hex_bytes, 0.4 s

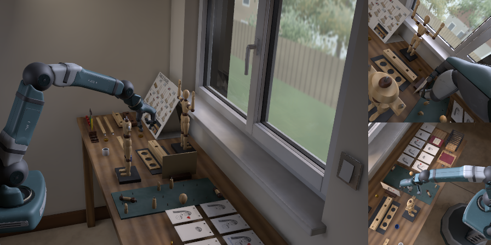R -138 737 1687, -5 99 10, 84 -2 54, 15, tips 15 25 125, 15 68 126, 7 43 73. Base. Camera 1004, 1 39 92, 100 -4 0

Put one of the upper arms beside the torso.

4A8A65A267E47AC8EED7D8008008008008008008007FF80F800800800
